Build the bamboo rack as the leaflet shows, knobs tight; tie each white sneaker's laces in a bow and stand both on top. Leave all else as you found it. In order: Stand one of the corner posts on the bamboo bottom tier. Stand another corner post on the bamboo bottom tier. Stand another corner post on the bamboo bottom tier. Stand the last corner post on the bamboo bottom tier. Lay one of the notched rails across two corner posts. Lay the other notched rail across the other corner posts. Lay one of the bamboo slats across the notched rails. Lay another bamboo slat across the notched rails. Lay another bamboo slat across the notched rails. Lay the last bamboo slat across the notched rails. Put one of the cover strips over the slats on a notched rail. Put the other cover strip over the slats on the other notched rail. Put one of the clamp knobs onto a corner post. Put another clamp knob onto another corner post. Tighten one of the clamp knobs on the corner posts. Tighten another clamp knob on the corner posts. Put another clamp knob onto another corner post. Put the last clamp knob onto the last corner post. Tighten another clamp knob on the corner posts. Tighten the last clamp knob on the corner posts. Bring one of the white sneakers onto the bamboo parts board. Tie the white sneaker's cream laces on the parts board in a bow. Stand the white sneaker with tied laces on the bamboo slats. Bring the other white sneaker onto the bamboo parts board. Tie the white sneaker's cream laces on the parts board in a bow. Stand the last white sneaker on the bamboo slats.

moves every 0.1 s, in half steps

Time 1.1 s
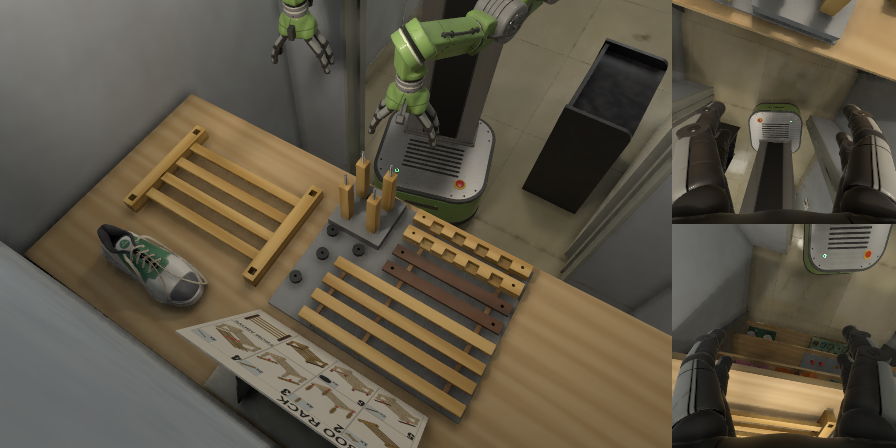C561 R465725502500600500595500470126t518426647i518574647m482574647r482426647e520690549 L529725440500600500404500530126t518574647i518426647m482426647r482574647e583686489

R503498501 L503498501
R503494501 L503494501
R503484501e499486498 L503484501e499486498
R504470503e500472500 L503470501e500472500
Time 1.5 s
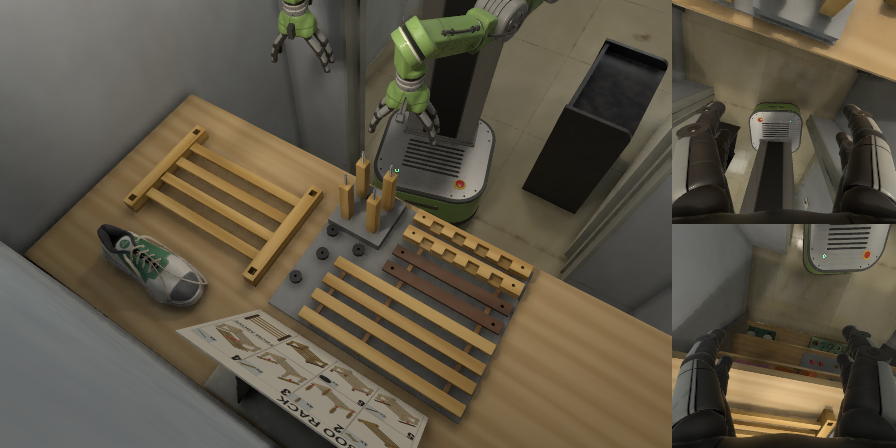C561 R465723502500600500595500470126t518426647i518574647m482574647r482426647e520689549 L528723439500600501404500530126t518574647i518426647m482426647r482574647e583685489

R504456503e499460498 L502456504e499458498
R502446504e500456500 L502446504e499450498
R501446502e499454498 L504446503e499450498
R503450501e499456498 L503450501e499452498
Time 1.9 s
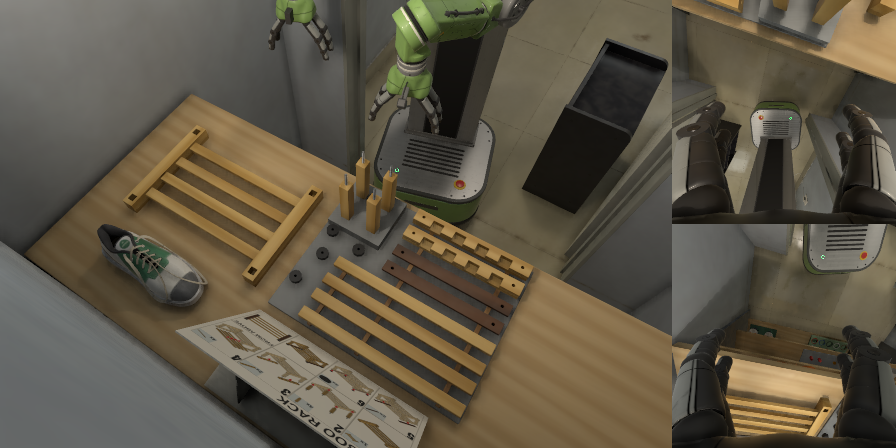C561 R465713502500600500595500470126t518426647i518574647m482574647r482426647e520679549 L528713440500600500404500530126t518574647i518426647m482426647r482574647e583675489

R503452501e499456498 L503454501e499454498
R503450501e500456500 L503452501e499454498
R503450501e499456498 L503452501e500454500
R503452501e499456498 L504452503e500452500
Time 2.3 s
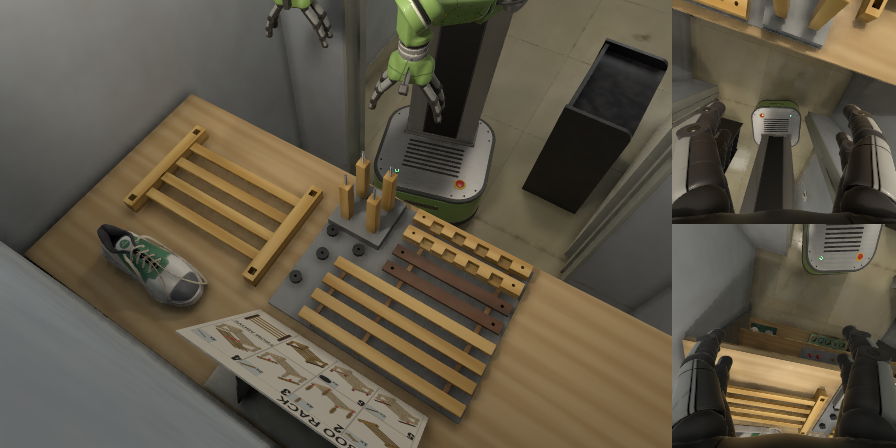C561 R465702502500600500595500470126t518426647i518574647m482574647r482426647e520669549 L528702439500600501404500530126t518574647i518426647m482426647r482574647e583665489

R504452503e499456498 L504454503e500454500
R504454503e499456498 L504456503e499456498
R503460501e499458498 L503462501e499460498
R503474501e499472498 L503474501e500472500
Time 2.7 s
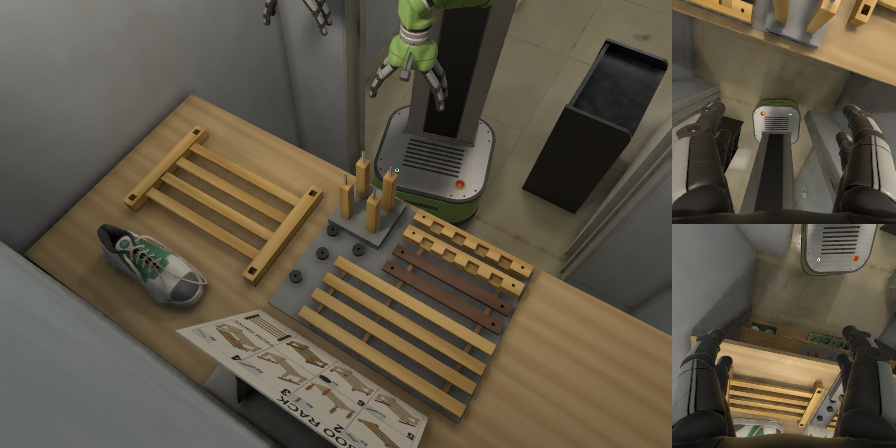C561 R465694502500600500595500470126t518426647i518574647m482574647r482426647e520659549 L529695440500600501404500530126t518574647i518426647m482426647r482574647e583656489

L503488501
hold
hold
hold
L505500504500496500500
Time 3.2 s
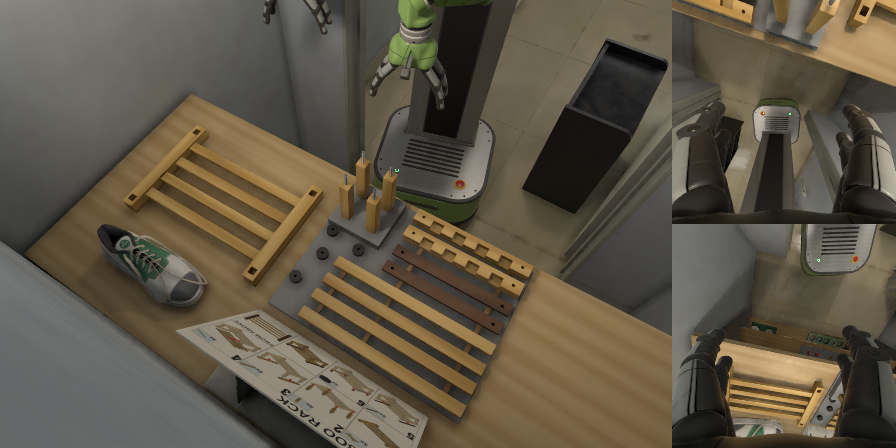C561 R465693502500600500595500470126t518426647i518574647m482574647r482426647e520658549 L528693439500600501404500530126t518574647i518426647m482426647r482574647e583654489

L523506518500476500500e516508514
R504496498 L542514533500452500500
R510496481500502500500 L559520544498432501500
R519498459500504500500 L565524552500422500500
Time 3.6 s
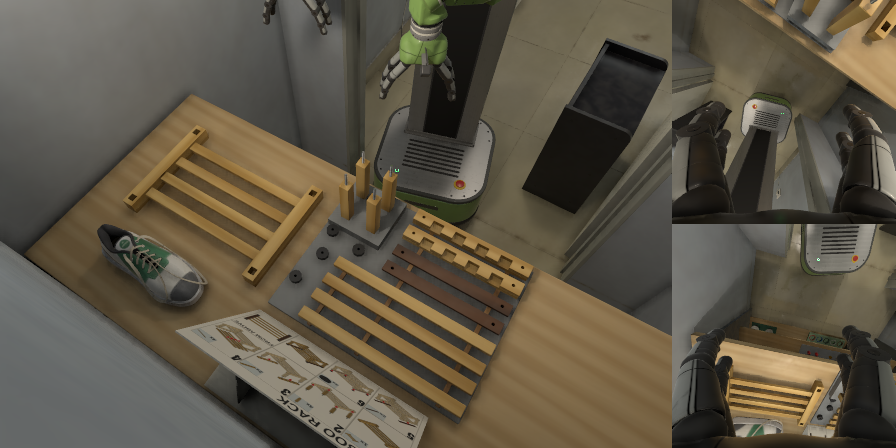C561 R466693500501600500595500470126t518426647i518574647m482574647r482426647e520658548 L536696445499600500400499499126t518574647i518426647m482426647r482574647e589659495

R526498433498506501500 L568526553502416499500
R535498415498508501500 L566528549502416499500
R541498405500508500500 L565528547502416499500
R545498405500508500500 L562528547502416499500
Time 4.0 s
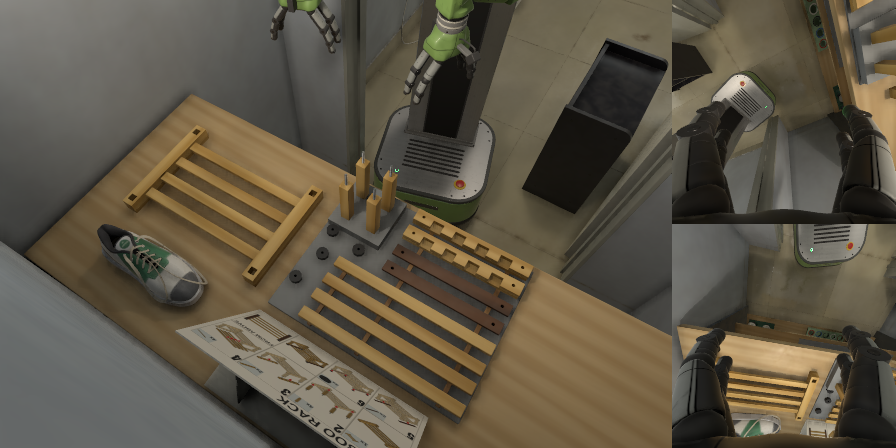C561 R472693484500600501594500465126t518426647i518574647m482574647r482426647e516658540 L549702455499600500418499442126t518574647i518426647m482426647r482574647e601668506

R551498406498508501500 L559528544502416499500
R555496411496506502500e498496449 L558528542501416497500
R568496422496506500500e507490458 L556528539501414497500
R581496438497508499500e517492471 L551526534502416499500
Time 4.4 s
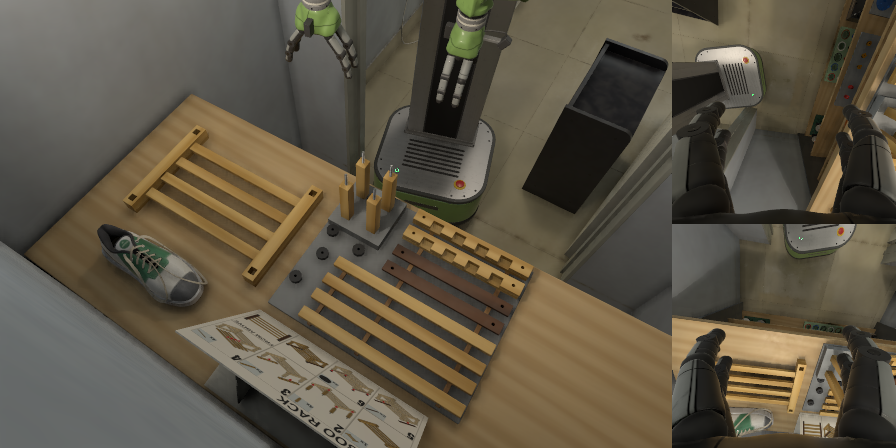C561 R483693464500600501592501460126t518426647i518574647m482574647r482426647e516657529 L561707464499600499467499406126t518574647i518426647m482426647r482574647e612673515

R591498453497508499500e523496479 L547526530502416499500
R598498463497508499500 L544528524502416499500
R602498470497508499500 L541528519500416500500
R601498473497508499500 L541526519500418500500
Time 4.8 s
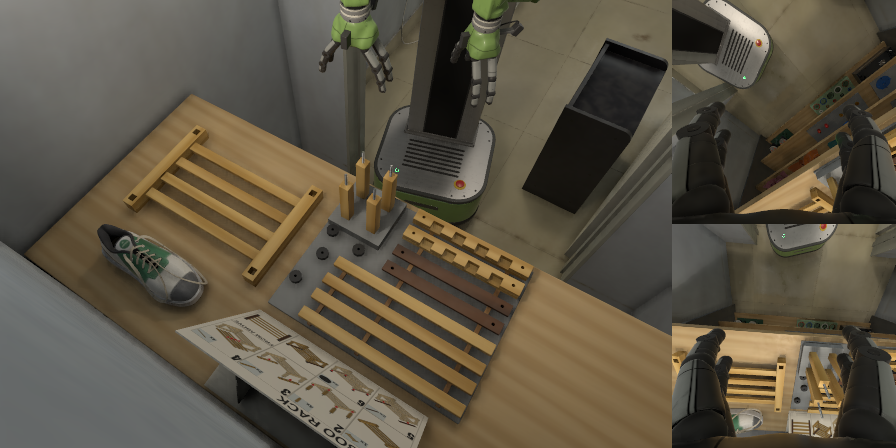C561 R500693456500600500589500455126t518426647i518574647m482574647r482426647e521657525 L569712468499600500520500402126t518574647i518426647m482426647r482574647e619679522

R603498476499508498500e531492491 L553524538502426499500
R604500483500508500500 L569522559502434499500
R605498495500508500500 L580520571500440500500
R605498507499508498500 L580520576500442500500
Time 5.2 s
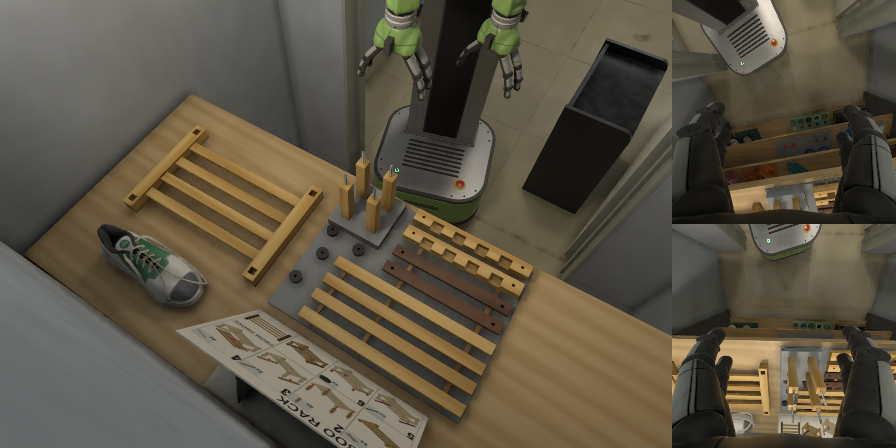C561 R524693451499600501586501449126t518426647i518574647m482574647r482426647e528656523 L584718479499600500571500430126t518574647i518426647m482426647r482574647e630683534

R600498520499510498500 L578520577500442500500
R593500531499510498500 L574520574502444499500
R576500533499508498500 L562516563501454497500
R557500527499506498500 L545514549501466497500
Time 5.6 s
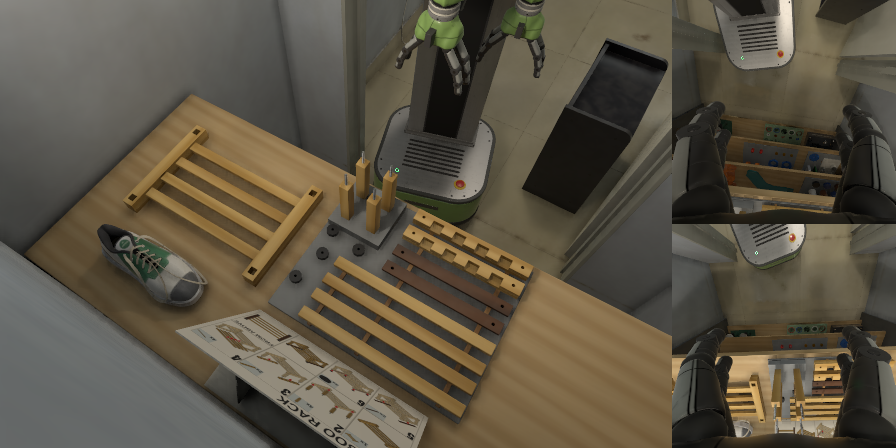C561 R543693455499600500583501444126t518426647i518574647m482574647r482426647e534658527 L598721492499600499591501459126t518574647i518426647m482426647r482574647e642685552

R530500514e506488512 L523508527502482499500
R509500504 L507504510502494499500
hold
hold
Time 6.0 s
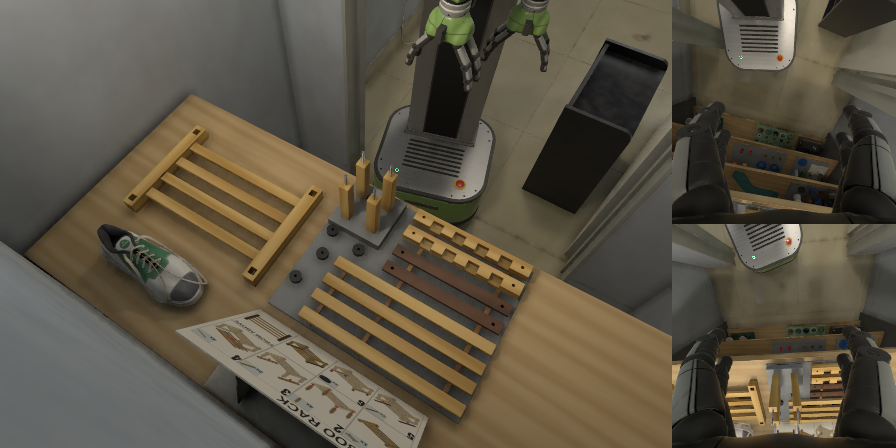C561 R548694457499600500582500442126t518426647i518574647m482574647r482426647e535657528 L603722496499600500596501470126t518574647i518426647m482426647r482574647e644683557

hold
Le507462505
R500498504 L500498504
R500496504 L498498505
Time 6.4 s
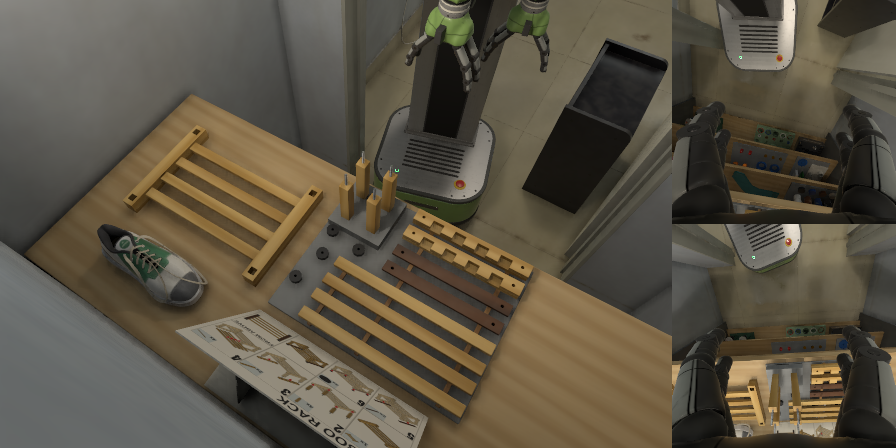C561 R548693457500600500582500442126t518426647i518574647m482574647r482426647e534657528 L603722496500600500595500470126t518574647i518426647m482426647r482574647e644683557

hold
hold
hold
B502500500
B508498500
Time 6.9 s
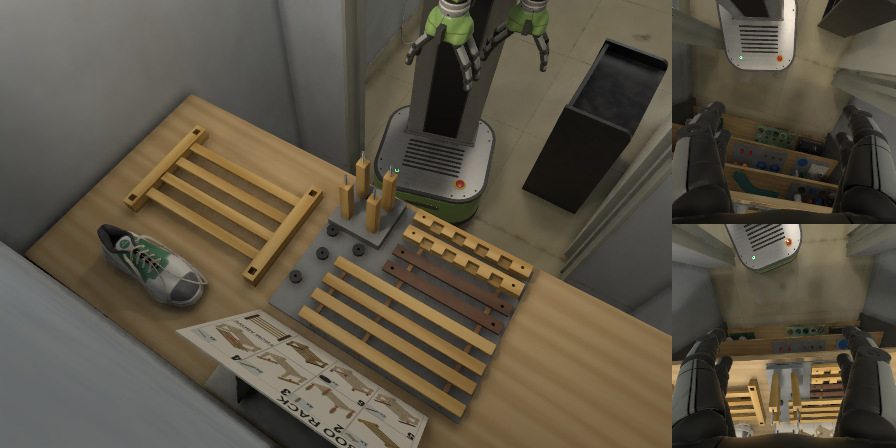C561 R548693457500600500582500442126t518426647i518574647m482574647r482426647e534656528 L603722496500600500595500470126t518574647i518426647m482426647r482574647e644683556

B516496501
B525494501
B534492501
B542490501
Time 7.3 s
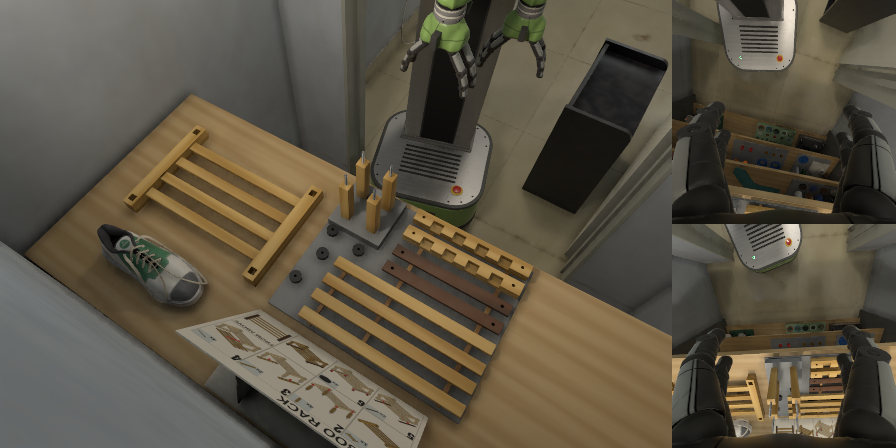C561 R545693451499600499582500443126t518426647i518574647m482574647r482426647e529656519 L599722491499600499595501470126t518574647i518426647m482426647r482574647e639683548

B548489502
B553488502
B556487502
B559486502
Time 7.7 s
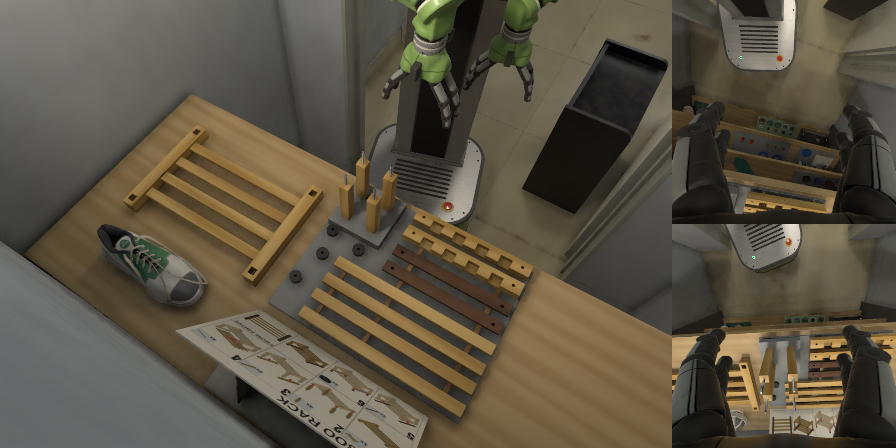C561 R533693429500600500582500443126t518426647i518574647m482574647r482426647e518656500 L587722469500600500596500471126t518574647i518426647m482426647r482574647e628683529

B560486502
B560486502
B558487502
B555487502
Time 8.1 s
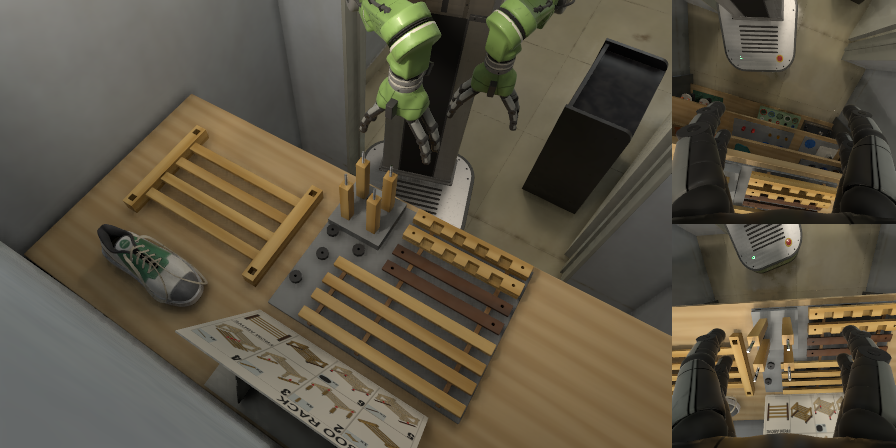C561 R520693406500600500583500444126t518426647i518574647m482574647r482426647e506656477 L574722446500600500596500471126t518574647i518426647m482426647r482574647e615683507

B550488501
B545489501
B539491501
B532493502
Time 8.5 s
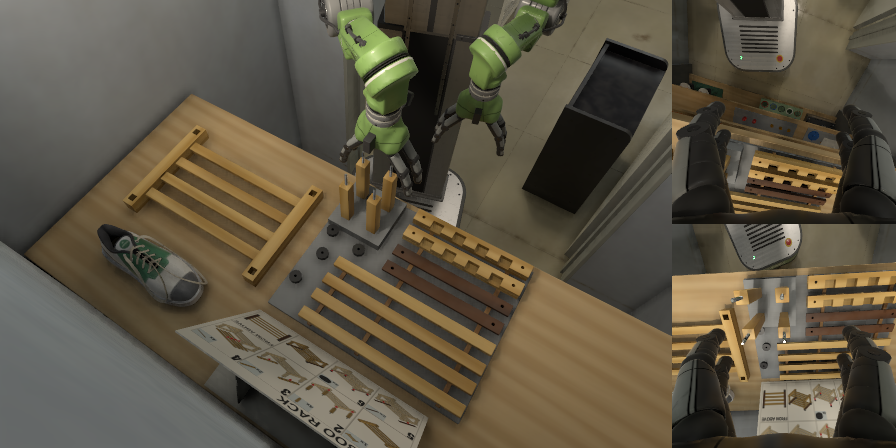C561 R511693388500600500583500444126t518426647i518574647m482574647r482426647e496656460 L564722429500600500596500472126t518574647i518426647m482426647r482574647e605683490

B523495501
B514497500
hold
hold
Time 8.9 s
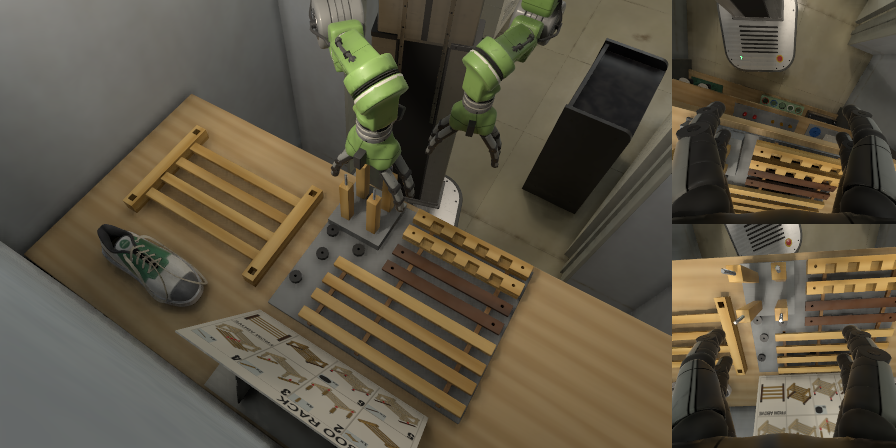C561 R507693382500600500583500444126t518426647i518574647m482574647r482426647e492656454 L561722422500600500596500472126t518574647i518426647m482426647r482574647e602683484

R500498509 B500500500
R495506521t500506500i500494500m500494500r500506500
R487516531t500512500i500489500m500489500r500511500
R481522550500498500500t500511500i500489500m500489500r500511500
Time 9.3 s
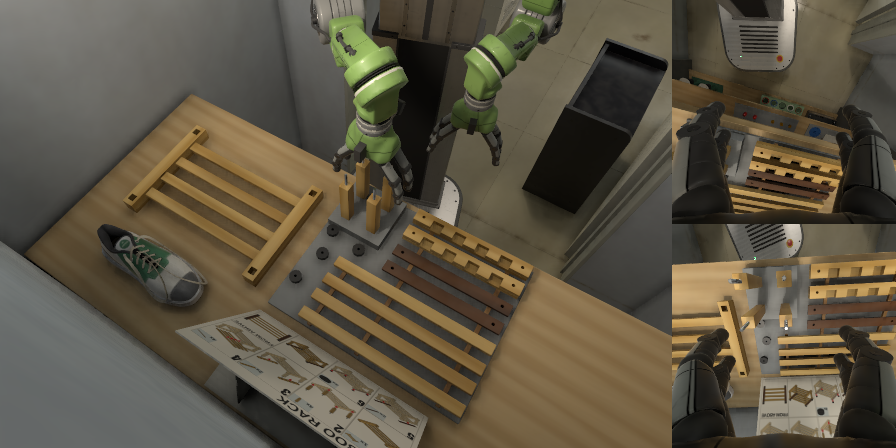C561 R507694385500600500583500444124t518430647i518570647m482570647r482430647e492658457 L562722423499600500596500472126t518574647i518426647m482426647r482574647e602683484

R479524569t500509499i500489499m500489499r500511499
R479526581t500506500i500489500m500489500r500511500
R480522580502498499500t500505500i500489500m500489500r500511500
R485518566t500505500i500488500m500488500r500512500
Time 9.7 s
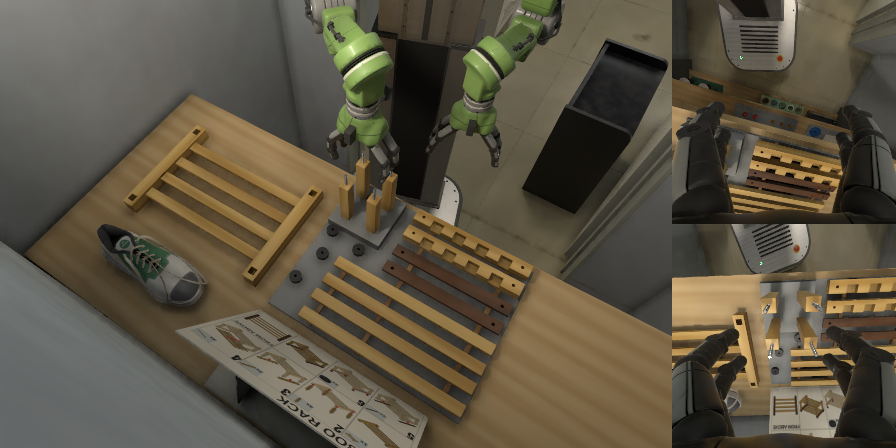C561 R503700401500600499584499445095t518443647i518554647m482554647r482446647e488663473 L561722423500600500596500472126t518574647i518426647m482426647r482574647e602683484

R488514547t500507500i500489500m500489500r500511500
R492510524t500508500i500489500m500489500r500511500
R497504506t500509500i500488500m500488500r500512500
Rt500509500i500488500m500488500r500512500
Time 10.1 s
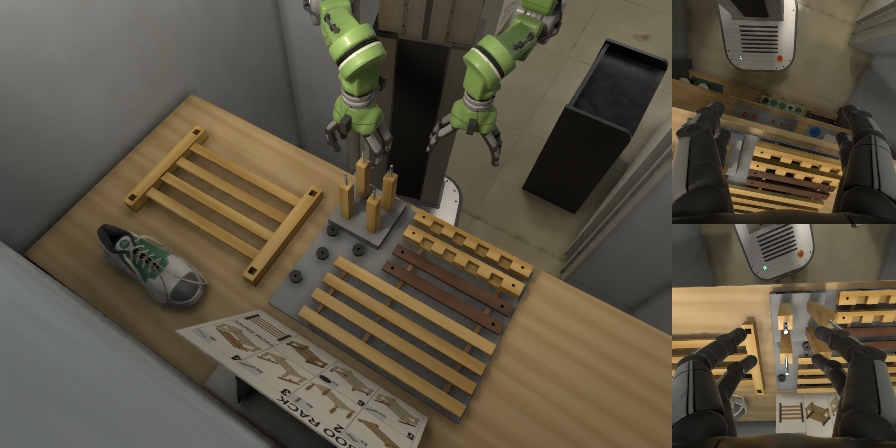C561 R501702408500600500584500445072t518452647i518540647m482540647r482460647e487664479 L561722423500600500596500472126t518574647i518426647m482426647r482574647e602683484

Rt500509500i500489500m500489500r500511500
Rt500508500i500495500m500495500r500505500
Rt500511500i500496500m500496500r500504500
Rt500503500i500495499m500495499r500505499
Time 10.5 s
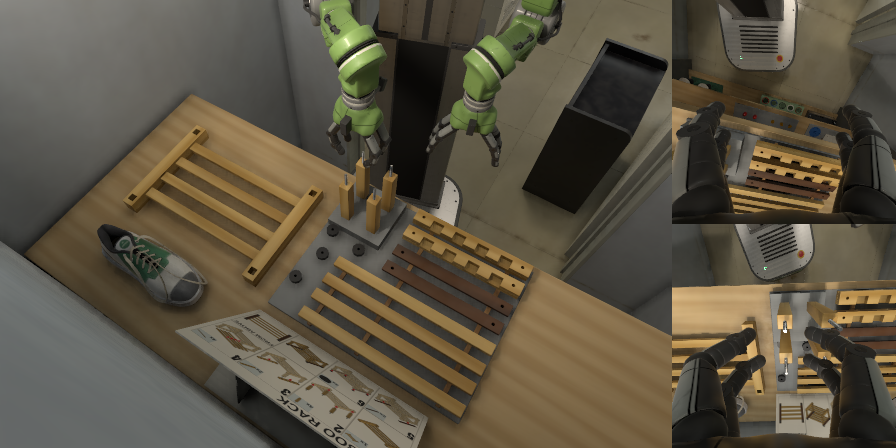C561 R501702407500600500584500445051t518463647i518531647m482531647r482469647e487664479 L561722423500600500596500472126t518574647i518426647m482426647r482574647e602683484

Rt500512497i500479494m500479494r500521494
Rt500504500i500499500m500499500r500501500
Rt500507499i500495499m500495499r500505499
Rt500500501i500510502m500510502r500490502
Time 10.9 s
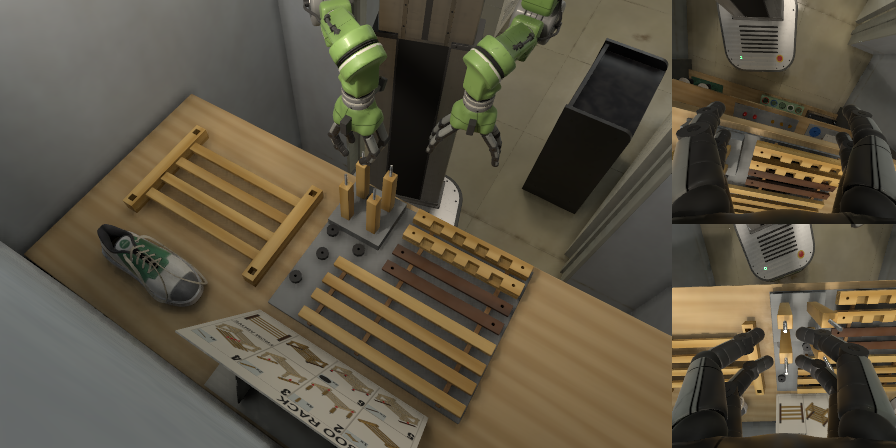C561 R501702407500600500584500445035t518471646i518522645m482522645r482478645e487664479 L561722423500600500596500472126t518574647i518426647m482426647r482574647e602683484

Ri500507501m500507501r500493501
hold
hold
hold
hold
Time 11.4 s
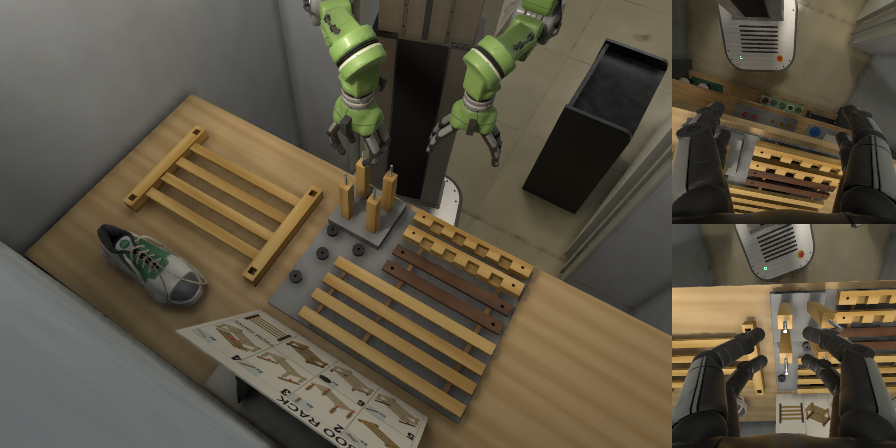C561 R501702407500600500584500445041t518472646i518529646m482529646r482471646e487664479 L561722423500600500596500472126t518574647i518426647m482426647r482574647e602683484

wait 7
R500500500
R500502500
hold
hold
hold
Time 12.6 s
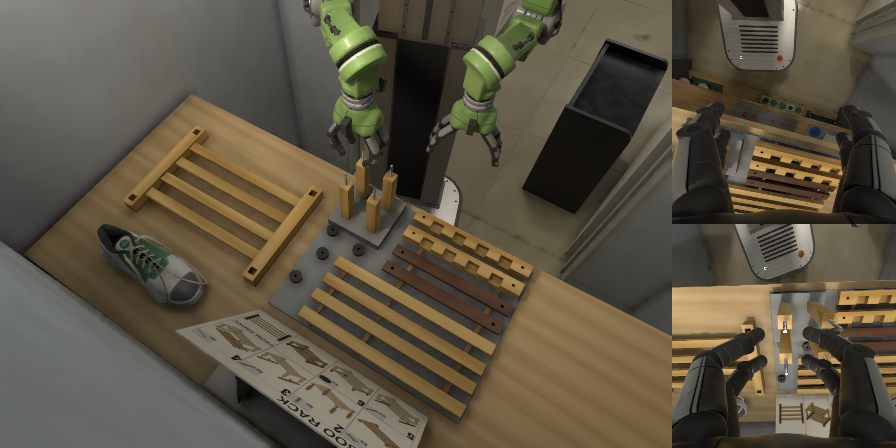C561 R501702407500600500584500445041t518472646i518529646m482529646r482471646e487664479 L561722423500600500596500472126t518574647i518426647m482426647r482574647e602683484

R498516496
R498536492498498501500
R499554494
R499562498
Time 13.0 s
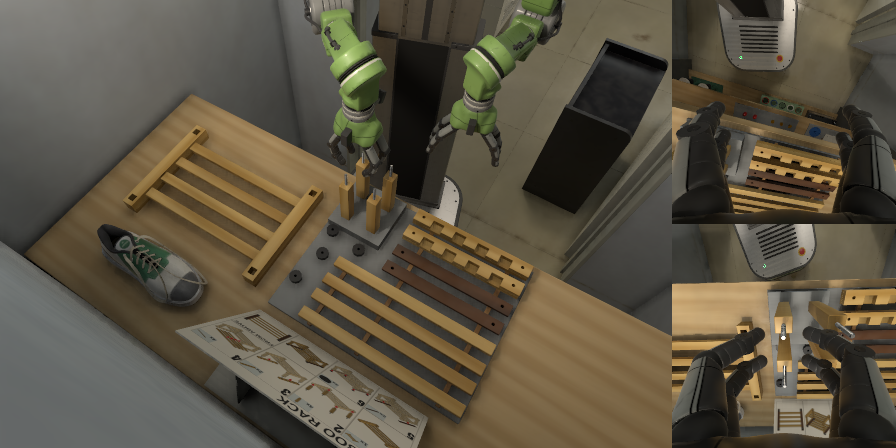C561 R501710406500600500584500446041t518472646i518529646m482529646r482471646e487669478 L561722423500600500596500472126t518574647i518426647m482426647r482574647e602683484

R498566501
R498564501e498528510
R501558502
R501546502
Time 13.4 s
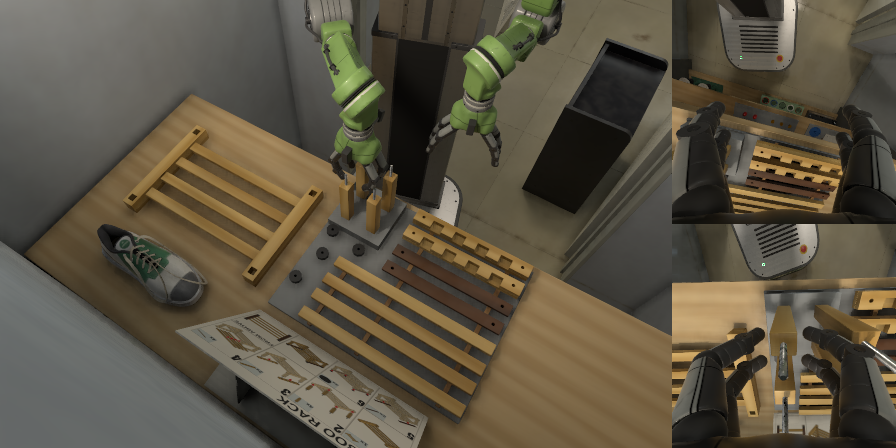C561 R501722406500600500584500446041t518472646i518529646m482529646r482471646e487676480 L561722423500600500596500472126t518574647i518426647m482426647r482574647e602683484

R501526502
hold
hold
R498498501
Rt500502500i500498500m500498500r500502500
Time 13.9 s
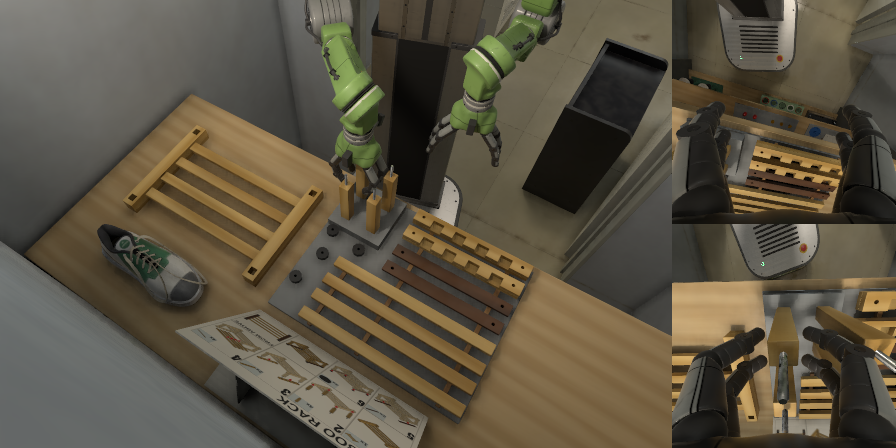C561 R501726406500600499584500446041t518472646i518529646m482529646r482471646e487677481 L561722423500600500596500472126t518574647i518426647m482426647r482574647e602683484

Rt500508500i500492500m500492500r500508500
Rt500511500i500489500m500489500r500511500
Rt500510500i500489500m500489500r500511500
Rt500503499i500494499m500494499r500506499
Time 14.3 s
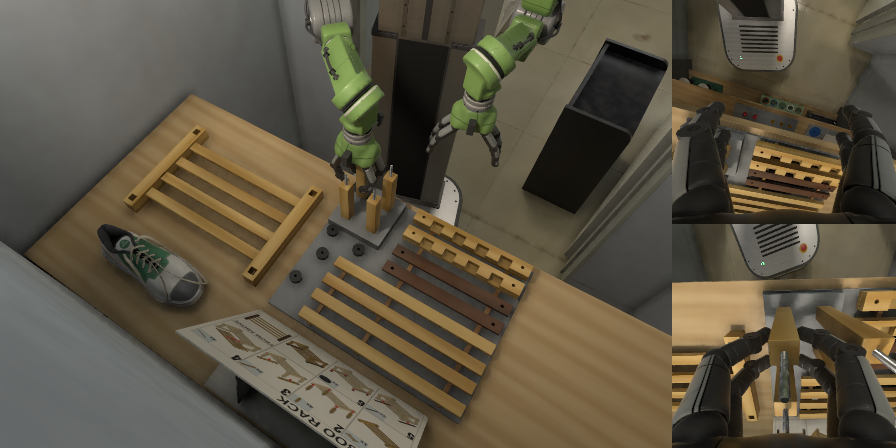C561 R501726406500600499584500446025t518480646i518521646m482521646r482479646e487677481 L561722423500600500596500472126t518574647i518426647m482426647r482574647e602683484

Rt500509497i500486495m500487495r500513495
Rt500515493i500478490m500480491r500520491
Rt500517493i500478490m500481491r500519491
R500496500t500517493i500477490r500513494
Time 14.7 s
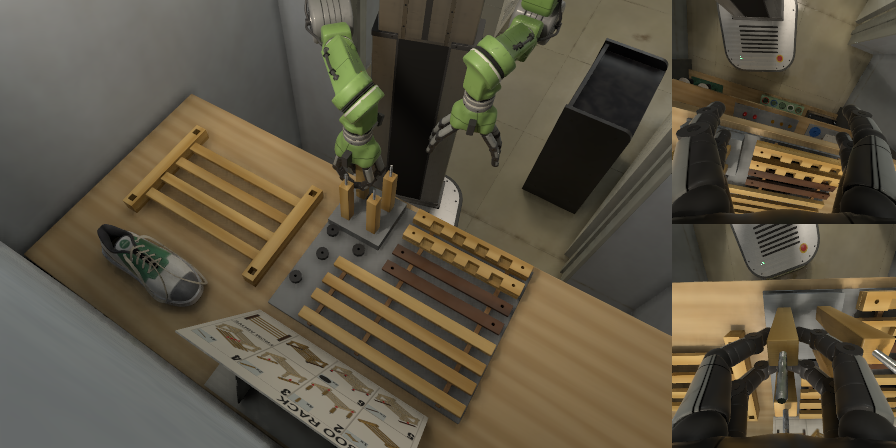C561 R501726406500600499584500446018t518483646i518517646m482506641r482494641e487677481 L561722423500600500596500472126t518574647i518426647m482426647r482574647e602683484

R500476500m500490496r500510496
R498456501
R487446497
R469446493
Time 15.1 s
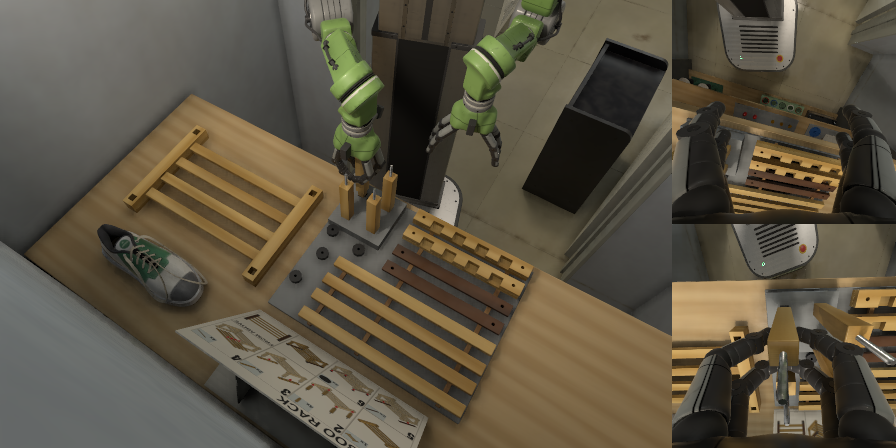C561 R500718406500600499584500446018t518483646i518517646m482506642r482494642e487674480 L561722423500600500596500472126t518574647i518426647m482426647r482574647e602683484

R436464490
R406484488
R391494484
R387498482
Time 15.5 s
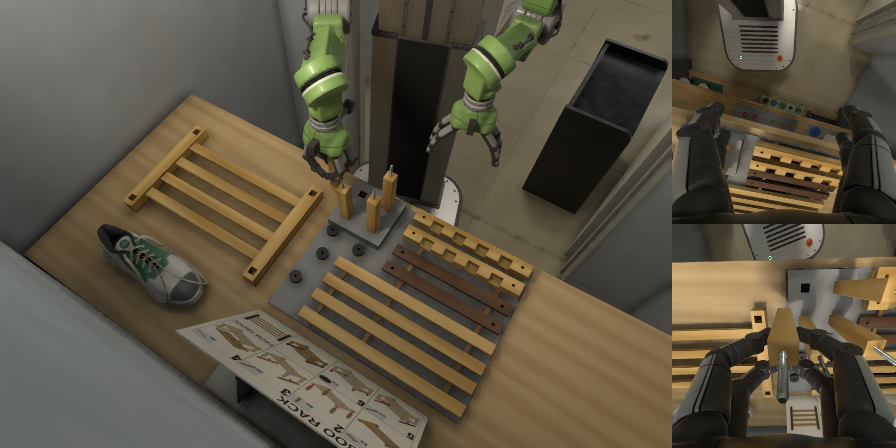C561 R483713403501600499584499446018t518483646i518517646m482506642r482494642e486671478 L561722423500600500596500472126t518574647i518426647m482426647r482574647e602683484

R388498479
R391498480
R391498484
R388498493e476486467
